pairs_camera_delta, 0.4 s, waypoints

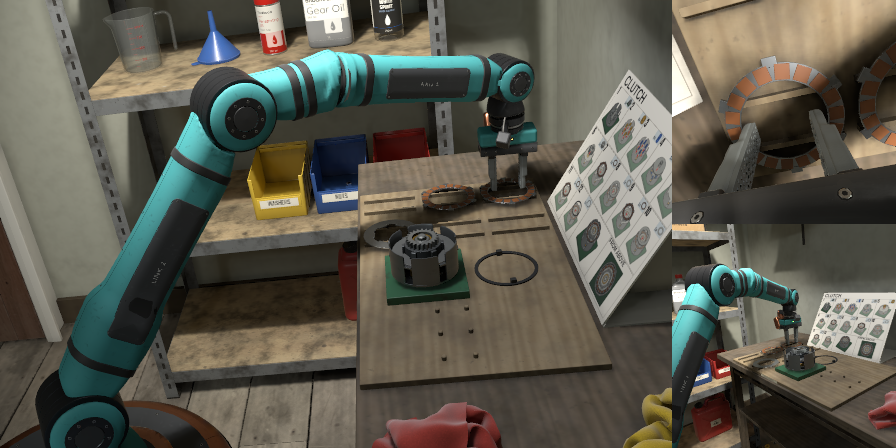R 352 -85 1626, 12 87 48, -99 9 8, 46. Camera 793, -13 -87 -48

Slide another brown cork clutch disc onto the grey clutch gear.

position x=+1 y=+9 z=+5
